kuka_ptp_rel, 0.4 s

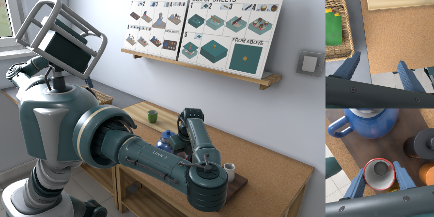R joints 63 88 -59 135 -81 77 -23, 322 -272 80, 11 28 -95, 94 -35 1, 54. L joints 130 87 -96 121 -74 103 17, 346 368 224, 24 -9 -97, -34 -94 1, 77. Torso joints 267. Base. Camera -306 -769 631, 67 63 -40, 69 -73 1

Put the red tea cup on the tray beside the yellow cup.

R: PTP_REL {A1 -1.01, A2 0.08, A3 -0.81, A4 -0.01, A5 -1.23, A6 -1.26, A7 -0.27}
R: GRIP(44.7)
